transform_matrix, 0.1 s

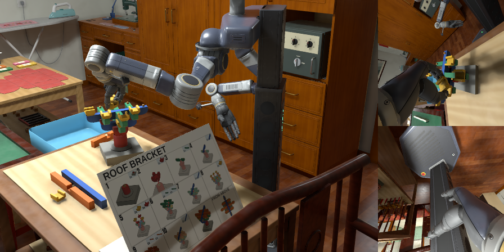R 85 -81 763, -42 90 -13, -31 -27 -91, 96, tips 15 -12 123, 21 106 124, 4 106 125, -13 107 122, -28 104 102. L 395 450 1066, 33 -8 -94, 19 98 -1, 31, tips 15 -24 124, 24 -70 125, 7 -70 125, -10 -42 56, -22 -42 51. Base. Camera -324 1762 1606, 28 -87 -40, -95 -30 -3
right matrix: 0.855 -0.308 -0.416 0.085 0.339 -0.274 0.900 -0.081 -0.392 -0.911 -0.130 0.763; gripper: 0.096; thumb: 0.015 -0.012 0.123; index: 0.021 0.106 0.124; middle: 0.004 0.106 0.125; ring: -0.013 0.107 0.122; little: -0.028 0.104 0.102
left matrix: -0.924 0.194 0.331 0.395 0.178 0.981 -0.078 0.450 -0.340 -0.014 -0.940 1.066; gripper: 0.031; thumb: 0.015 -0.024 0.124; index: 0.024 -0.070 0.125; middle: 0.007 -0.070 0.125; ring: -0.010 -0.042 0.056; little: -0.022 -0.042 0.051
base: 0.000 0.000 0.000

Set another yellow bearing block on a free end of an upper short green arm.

right matrix: 0.855 -0.308 -0.416 0.085 0.339 -0.274 0.900 -0.081 -0.391 -0.911 -0.130 0.763
left matrix: -0.840 0.453 0.299 0.402 0.418 0.892 -0.174 0.387 -0.345 -0.021 -0.938 1.066; gripper: 0.016; thumb: 0.016 -0.038 0.120; index: 0.023 -0.062 0.124; middle: 0.006 -0.063 0.123; ring: -0.010 -0.042 0.057; little: -0.021 -0.041 0.052
